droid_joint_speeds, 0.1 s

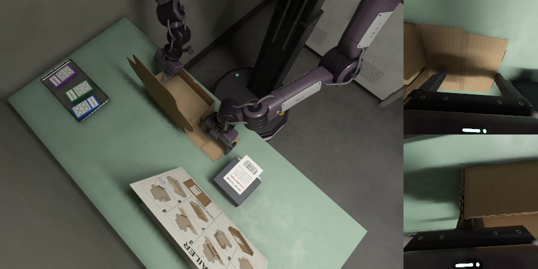R joints 48 45 -97 93 -17 -47 109, 495 -180 25, 53 -2 -85, 4 100 0, 9. L joints 14 13 -21 75 -43 -68 61, 510 144 15, 18 -3 -98, 1 100 -2, 110. Torso joints 866. Base. Camera 760 313 902, -24 -24 -94, -72 70 1

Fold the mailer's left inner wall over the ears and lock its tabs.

[0.00, 0.00, 0.00, 0.00, 0.00, 0.00, 0.00, 1.00, 0.09, 0.02, -0.29, 0.06, 0.21, -0.30, 0.08, 0.00, 0.000, 0.000, 0.000, 0.00]
